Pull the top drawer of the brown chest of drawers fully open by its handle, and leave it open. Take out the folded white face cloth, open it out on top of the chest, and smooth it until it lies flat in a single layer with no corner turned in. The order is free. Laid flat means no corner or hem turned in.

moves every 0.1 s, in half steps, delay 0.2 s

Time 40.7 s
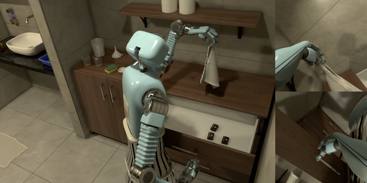C536 R552823495538442572529582550036t516563627i525615627m507615627r489616622l472619606e478758434 L593690610542588478422547540000t515415624i524411627m506404629r489410622l473407606e517735633

hold
hold
hold
L498510501
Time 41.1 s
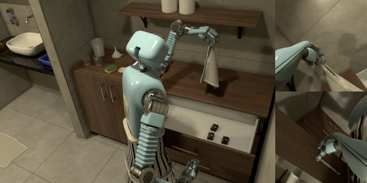C536 R552823495538442572529582550036t516563627i525615627m507615627r489616622l472619606e478758434 L593690610542588478422547540000t515415624i524411627m506404629r489410622l473407606e517735633

L493524504500498500500
L489542509
L485560514
L482572523501498502500e460552483
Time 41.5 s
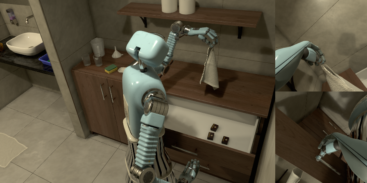C536 R552823495538442572529582550036t516563627i525615627m507615627r489616622l472619606e478758434 L592694611542588479421547540000t515415624i524411627m506404629r489410622l473407606e513740632

L479578535502496503500e456548483
L479578545502496506500e451540486
L478576552503496508500e451530491
L478574554503494508500e455526493
